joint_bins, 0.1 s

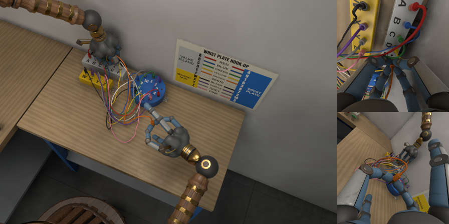R joints 81 20 -85 99 97 -79 12, 595 -79 190, 12 98 -18, 99 -12 0, 7, tips 0 -13 161, 121 0 175, 0 14 161, -115 0 177. L joints 40 92 -127 82 97 -43 -63, 780 299 100, 15 -10 -98, 23 97 -6, 8, tips 0 13 178, 15 0 179, 0 -14 178, -12 0 178. Torso joints 511. Base. Camera 214 -379 1243, 39 23 -89, 59 -81 5

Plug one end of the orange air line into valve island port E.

128 128 128 128 128 128 128 0 128 128 128 128 128 128 128 128 128 128 128 128 128 128 128 128 128 128 129 0 128 128 128 128 128 128 128 128 128 128 128 128 128 128 128 128
